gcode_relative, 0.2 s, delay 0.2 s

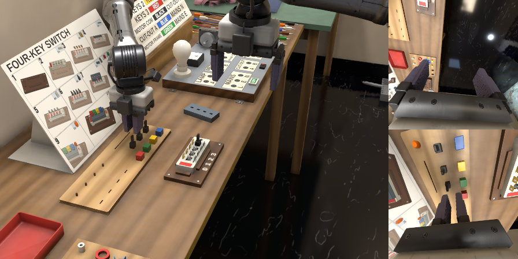R 327 -353 885, 0 0 -100, 0 100 0, 14. L 477 -39 1141, 0 0 -100, 0 100 0, 94. Base. Camera 1263 150 1528, -80 -29 -53, -35 94 0

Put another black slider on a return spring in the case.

T1 G91 G1 X0.0 Y-0.5 Z-1.4
